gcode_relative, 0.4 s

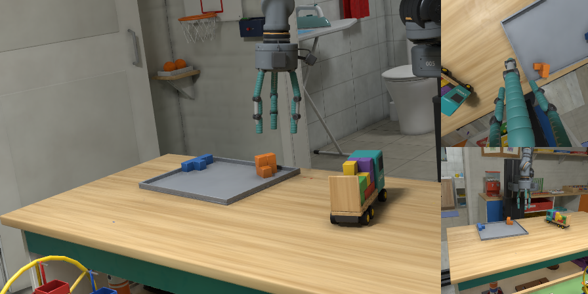R 588 -214 151, 14 -4 -99, 22 -97 7, 77. Base. Camera 1923 867 533, -70 -67 -23, -66 74 -12

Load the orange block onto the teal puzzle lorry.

G91 G1 X-31.8 Y-83.1 Z-16.3 A-0.8 B-2.6 C-9.8 S77.5
